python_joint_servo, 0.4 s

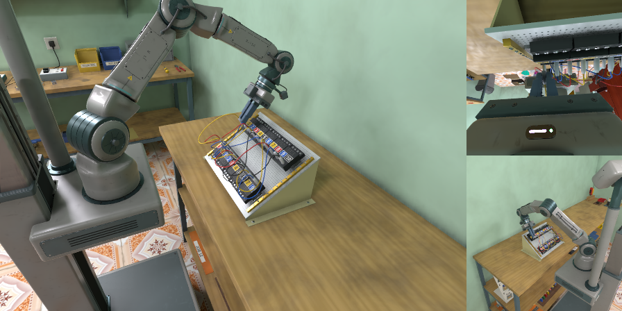R joints -33 45 -40 85 22 97 -12, 504 77 165, -59 -1 -81, 1 -100 1, 8. Torso joints 484. Base. Camera 124 -675 564, 35 76 -55, 91 -41 1
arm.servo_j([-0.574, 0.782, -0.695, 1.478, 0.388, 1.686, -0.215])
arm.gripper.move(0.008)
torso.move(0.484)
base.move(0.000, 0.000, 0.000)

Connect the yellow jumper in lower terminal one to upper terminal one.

arm.servo_j([-0.569, 0.820, -0.705, 1.452, 0.410, 1.685, -0.228])
arm.gripper.move(0.000)
